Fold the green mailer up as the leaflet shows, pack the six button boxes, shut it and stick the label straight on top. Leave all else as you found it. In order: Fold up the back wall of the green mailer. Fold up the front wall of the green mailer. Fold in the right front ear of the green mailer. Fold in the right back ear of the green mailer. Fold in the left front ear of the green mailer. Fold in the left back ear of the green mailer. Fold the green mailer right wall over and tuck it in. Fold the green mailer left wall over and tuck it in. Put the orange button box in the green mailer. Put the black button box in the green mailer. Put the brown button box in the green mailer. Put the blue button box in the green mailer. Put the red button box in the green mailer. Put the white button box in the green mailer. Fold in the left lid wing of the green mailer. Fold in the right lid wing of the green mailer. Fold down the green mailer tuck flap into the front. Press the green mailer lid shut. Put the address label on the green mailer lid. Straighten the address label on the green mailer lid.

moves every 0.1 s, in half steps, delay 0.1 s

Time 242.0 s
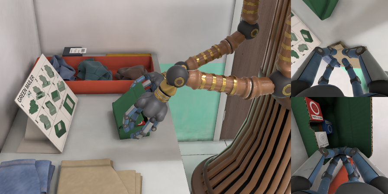C533 R490724604415532459448451570004t500488678i511498679m501512678r489504679e638661672 L493708514447585494582553519030t500525678i525500679m500475679r475500679e633663535

L458476479498508463500
L462476482501506464500
L470478486504504469500
L481484493503500479500
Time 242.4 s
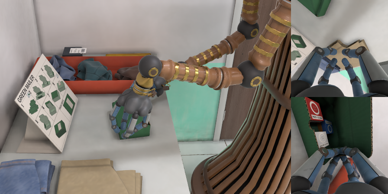C533 R490724604415532459448451570004t500488678i511498679m501512678r489504679e638661672 L486704510468594495594533513030t500525678i525500679m500475679r475500679e603658544

L493490497
L500496500499500498500
hold
hold
